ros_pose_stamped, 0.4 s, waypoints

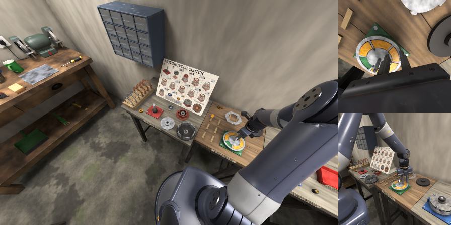R 490 -34 41, 0 0 -100, 87 -50 0, 28. Base. Camera 2 192 715, 49 31 -81, 53 -85 0
pose: {position: {x: 0.4904, y: -0.0344, z: 0.0411}, orientation: {x: 0.865, y: 0.501, z: -0.003, w: 0.001}}
gripper: {position: 0.0283}
base: {forward: 0.0000, left: 0.0000, turn_left: 0.000}

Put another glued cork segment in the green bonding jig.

pose: {position: {x: 0.4921, y: -0.0325, z: 0.0574}, orientation: {x: 0.867, y: 0.498, z: -0.004, w: 0.001}}
gripper: {position: 0.0275}
base: {forward: -0.0001, left: -0.0002, turn_left: 0.000}
